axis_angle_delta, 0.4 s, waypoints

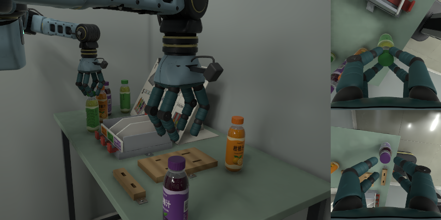R 331 -424 225, 0 0 -100, -99 -13 0, 30, tips 18 -23 131, 19 23 131, -19 23 131, -19 -23 131. L 362 242 160, 0 0 -100, -91 -41 0, 10, tips 19 13 131, 19 -13 131, -19 -12 130, -19 13 131. Base. Camera 63 -836 397, 49 83 -27, 86 -50 1

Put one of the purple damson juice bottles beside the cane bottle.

right position: 0.0 0.0 0.1; rotation: 0.09 0.29 -0.95 0.6; gripper: 2.9; thumb: 0.0 0.1 0.0; index: 0.0 0.0 0.0; middle: 0.0 0.0 0.0; ring: 0.0 0.0 0.0
left position: 0.0 -0.1 1.1; rotation: -0.01 0.04 1.00 0.2; gripper: 0.0; thumb: 0.0 -0.3 -0.1; index: 0.0 0.7 -0.2; middle: 0.0 0.6 -0.2; ring: 0.0 -0.6 -0.2
base: 0.0 0.0 0.0
